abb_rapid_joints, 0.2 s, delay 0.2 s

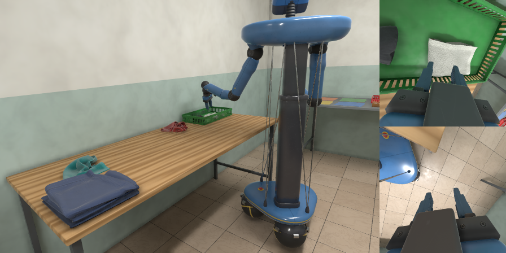R joints -7 -8 123 1 -107 -82, 402 -170 91, 15 4 -99, 99 -1 15, 50. L joints 49 24 86 19 -103 12, 471 560 120, 31 -13 -94, 77 -54 33, 43. Torso joints 709. Base. Camera -1683 546 505, 96 9 -26, 8 -100 -5
T_ROB_R: MoveAbsJ [-7.3,-7.8,123.2,1.1,-106.6,-82.0], vmax, fine, tool0;
T_ROB_R: g_MoveTo 49.9;
T_ROB_L: MoveAbsJ [49.2,23.9,86.2,19.1,-103.0,11.9], vmax, fine, tool0;
T_ROB_L: g_MoveTo 43.5;
Set_torso [708.7];
Set_base [0.0,0.0,0.0];

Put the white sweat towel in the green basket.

T_ROB_L: MoveAbsJ [45.1,26.5,85.9,13.8,-103.8,14.4], vmax, fine, tool0;
T_ROB_L: g_MoveTo 37.5;
Set_base [0.1,-0.2,0.0];
